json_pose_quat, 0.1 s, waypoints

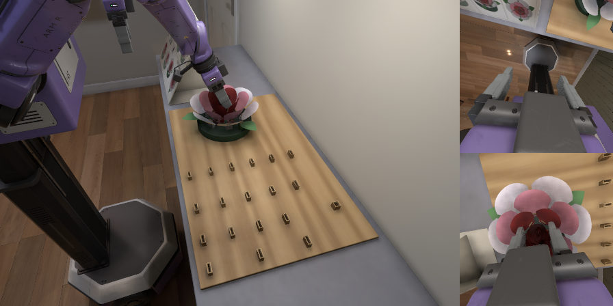R 517 -58 110, 38 -1 -93, -4 -100 0, 49. L 271 107 257, 0 0 -100, 0 -100 0, 94. Base. Camera 332 -716 557, 21 68 -71, 95 -30 -1
{"right": {"position": [0.517, -0.058, 0.110], "rotation": [0.004, 0.981, -0.018, 0.191], "gripper": 0.049}, "left": {"position": [0.271, 0.107, 0.257], "rotation": [0.000, 1.000, 0.000, 0.000], "gripper": 0.094}, "base": [0.000, 0.000, 0.000]}

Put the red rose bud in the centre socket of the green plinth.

{"right": {"position": [0.506, -0.057, 0.137], "rotation": [0.002, 0.982, -0.017, 0.189]}, "base": [0.000, 0.000, -0.001]}
